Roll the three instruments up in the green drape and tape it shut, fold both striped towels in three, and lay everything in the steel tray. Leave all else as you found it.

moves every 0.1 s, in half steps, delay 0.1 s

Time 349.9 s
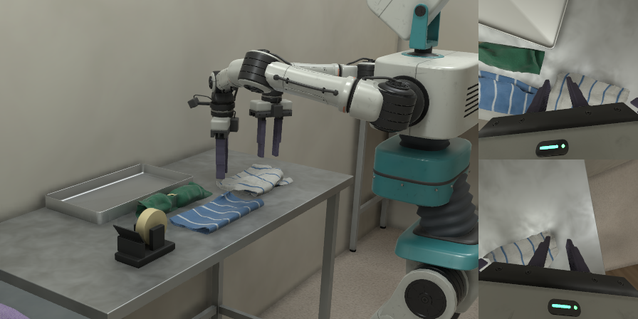C516 R526645763498600497590503543042e602581772 L491645710502600503506497600042e513559639

R486498493499552498500 L497498507499448498500
R484500494502552499500 L497500507499448498500
R484500494502552499500 L496500505499448498500
R487500494499552498500 L496500505499446498500
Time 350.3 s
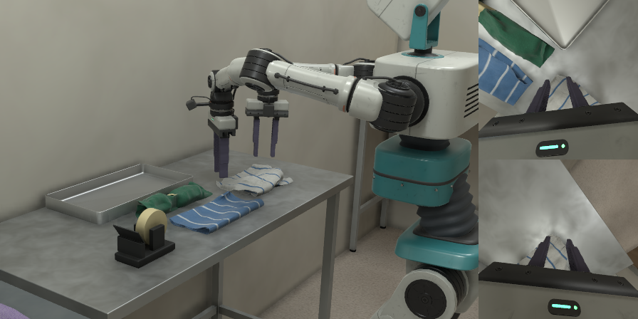C516 R523645762498600497600502510042e599581769 L491645711502600503471498596042e514559641

R487504494499552498500 L497502507499448498500
R486508493499552498500 L497506507499450498500
R487510494499548498500 L496510505499452498500
R488510493500542500500 L498512504499456498500
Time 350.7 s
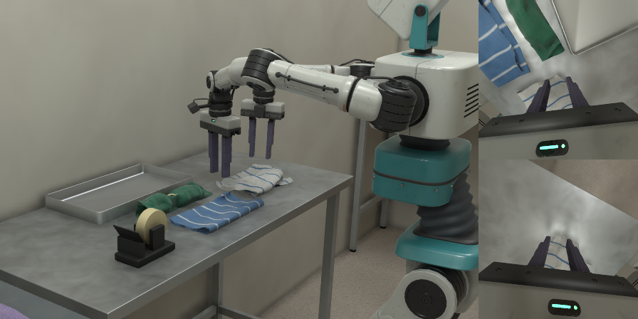C516 R520646760498600497595501469042e596581766 L490645713502600503436499577042e515559643

R492508495500534500500 L498510504498466501500
R493506497500524500500 L499506503498478501500
R496504498500512500500 L499502503500490500500
L500502500
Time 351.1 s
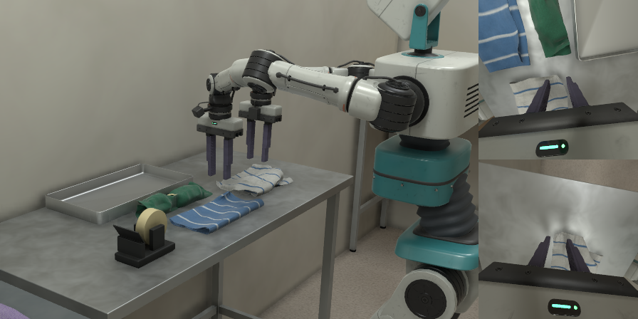C516 R518647759498600497583500445042e594582765 L489648713502600503417500556042e515560644

hold
L500500500500500500500
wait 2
R501506502 L500506500
R501514502 L500512500
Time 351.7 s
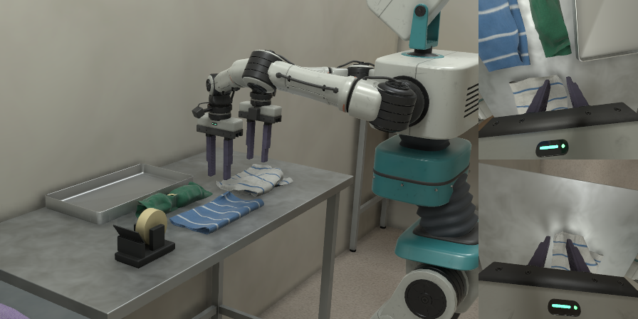C516 R518648759498600497583500444042e594582764 L489648714502600503417500556042e515560644

R501520502 L502518499
R502524499 L502522499
R502524499 L502524499
R503520501 L500522500
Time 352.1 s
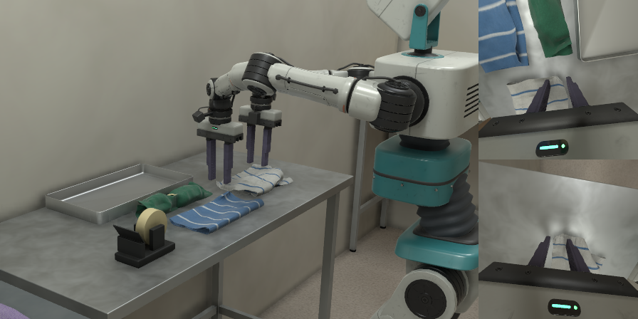C516 R518652759498600497583500444042e595584764 L490651713502600503417500556042e515562645

R503516501 L500516500
R500512500 L500512500
hold
hold
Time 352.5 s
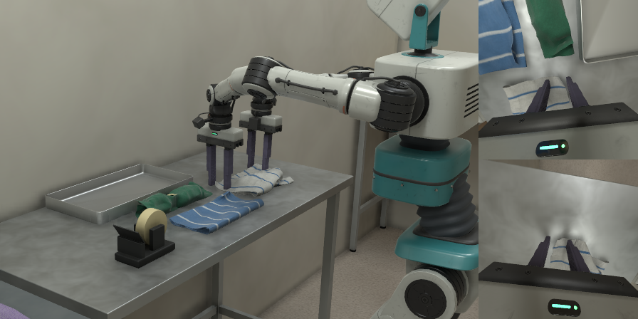C516 R519655759498600497583500444042e595586764 L490655713502600503417500556043e515564645

hold
R502502499500500500497 L502506499500500500497
R503502498 L503506498
L505504497
R503502498 L505504497
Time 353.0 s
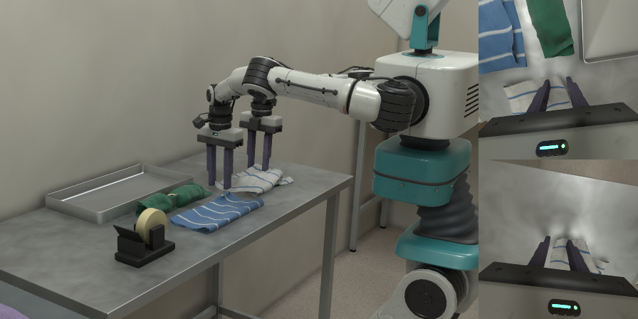C516 R519655759498600497583500444042e595586765 L490655713502600503417500556042e515564645

R503502498 L505506497
R503502498500500500497 L504506495500500500497
R503502498
R503502498500500500497 L503506498500500500497
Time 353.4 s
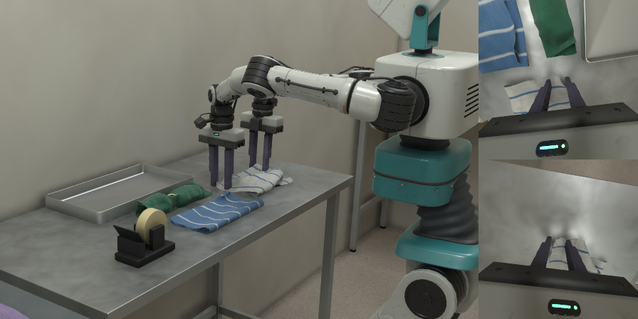C516 R519655758498600497583500444036e596586765 L491655713502600503417500556036e515563644

R503502498 L505506497
R503502498500500500497 L505506497500500500497
R504502500 L505506497
R503502498500500500497 L505506497500500500497
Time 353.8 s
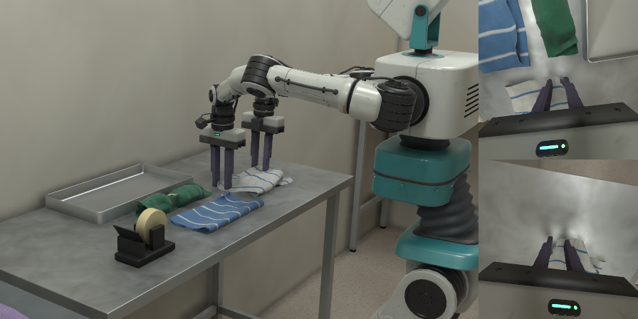C516 R520655758498600498583500444030e597586766 L492655712502600503417500556030e514563644

L505506497
R502502499500500500497 L505506497500500500497
R503500498
R503502498498500501497 L502506496500500500497
